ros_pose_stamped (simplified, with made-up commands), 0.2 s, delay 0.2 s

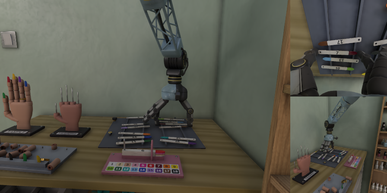R 592 -660 29, 1 1 -100, 25 97 1, 124, tips 0 -77 177, 30 124 157, 0 70 180, -30 124 157. Base. Camera -134 -397 284, 97 -18 -18, -18 -98 0
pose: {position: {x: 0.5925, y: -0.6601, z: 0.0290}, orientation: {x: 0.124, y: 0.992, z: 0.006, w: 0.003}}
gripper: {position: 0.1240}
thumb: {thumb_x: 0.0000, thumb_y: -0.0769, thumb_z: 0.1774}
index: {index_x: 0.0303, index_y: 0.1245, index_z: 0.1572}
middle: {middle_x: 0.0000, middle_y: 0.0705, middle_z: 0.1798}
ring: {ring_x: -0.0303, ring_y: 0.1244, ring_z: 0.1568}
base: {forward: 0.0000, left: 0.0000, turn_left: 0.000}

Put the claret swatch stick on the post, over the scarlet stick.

pose: {position: {x: 0.5797, y: -0.6514, z: 0.0530}, orientation: {x: 0.167, y: 0.986, z: 0.004, w: 0.003}}
gripper: {position: 0.1079}
thumb: {thumb_x: 0.0000, thumb_y: -0.0732, thumb_z: 0.1782}
index: {index_x: 0.0303, index_y: 0.1258, index_z: 0.1560}
middle: {middle_x: 0.0000, middle_y: 0.0673, middle_z: 0.1799}
ring: {ring_x: -0.0303, ring_y: 0.1247, ring_z: 0.1566}
base: {forward: -0.0001, left: 0.0000, turn_left: 0.000}
